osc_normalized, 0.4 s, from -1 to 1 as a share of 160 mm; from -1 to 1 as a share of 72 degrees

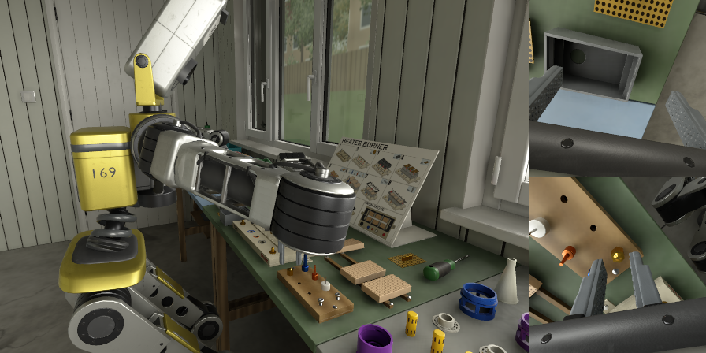R 292 -224 59, 0 0 -100, -88 47 0, 26. L 289 346 62, 0 0 -100, -100 -2 0, 110. Base. Camera -6 -779 398, 38 89 -23, 92 -39 -1

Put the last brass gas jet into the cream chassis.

[-0.002, 0.000, -0.125, 0.007, 0.000, 0.000, 0.53, 0.000, 0.000, 0.000, 0.000, 0.000, 0.000, -1.00, 0.000, 0.000, 0.000]
